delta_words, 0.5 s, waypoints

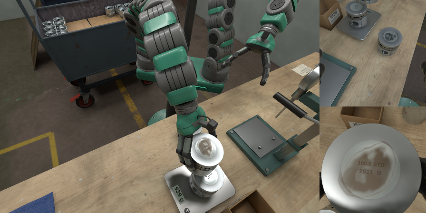R 131 453 202, 37 83 -42, -74 -1 -67, 91, tips 0 -56 146, 12 52 147, -12 53 146. L 318 389 487, -47 64 -60, -79 0 62, 126, tips 0 75 145, 12 -74 147, -12 -74 147. Camera 665, 1 77 63, 100 -2 0

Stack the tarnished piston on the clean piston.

R right 36 down 10 near 31 tipnear 1 tipright 1 close 15t500527499i500477498m500477499 L right 0 tipaway 0
